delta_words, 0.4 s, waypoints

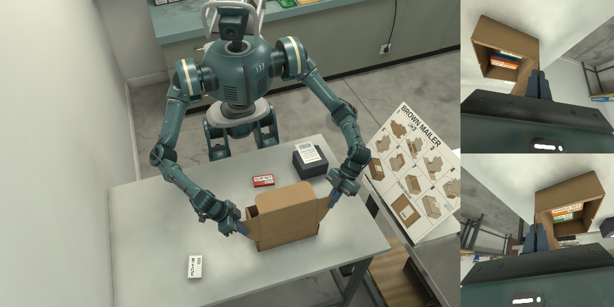R -33 1133 615, 58 81 -8, -5 13 99, 2. L 273 1129 706, -44 80 -42, 53 -14 -83, 2. Base. Camera 1284, -6 76 65, 100 8 0

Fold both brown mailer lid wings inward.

R left 1 away 7 tipaway 1 cw 8 tipright 1 close 2 L left 3 away 5 tipnear 1 ccw 8 tipleft 1 close 2 B500500500
